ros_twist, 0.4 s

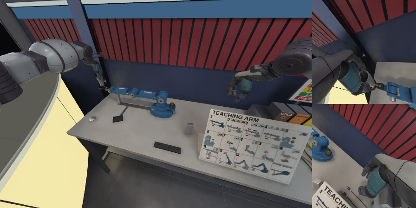R 657 -382 1173, 0 0 -100, 100 -1 0, 37, tips 21 29 153, 30 86 154, 5 87 154. L 982 519 1114, -1 -2 -100, -90 -43 2, 43, tips 21 -26 153, 30 -90 154, 6 -90 154. Base. Head 3 39. Camera 187 5 1481, 78 4 -63, 5 -100 0

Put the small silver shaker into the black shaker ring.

right_twist: {linear: {x: 0.000, y: 0.000, z: 0.000}, angular: {x: 0.00, y: 0.00, z: 0.00}}
right_gripper: {position: 0.037}
right_thumb: {thumb_x: 0.000, thumb_y: 0.000, thumb_z: 0.000}
right_index: {index_x: 0.000, index_y: 0.000, index_z: 0.000}
right_middle: {middle_x: 0.000, middle_y: 0.000, middle_z: 0.000}
left_twist: {linear: {x: 0.017, y: 0.017, z: -0.077}, angular: {x: 0.00, y: 0.01, z: -0.03}}
left_gripper: {position: 0.028}
left_thumb: {thumb_x: 0.000, thumb_y: 0.000, thumb_z: 0.000}
left_index: {index_x: 0.000, index_y: 0.000, index_z: 0.000}
left_middle: {middle_x: 0.000, middle_y: 0.000, middle_z: 0.000}
cmd_vel: {linear: {x: 0.000, y: 0.000}, angular: {z: 0.000}}
head: {pan: 0.00, tilt: 0.00}
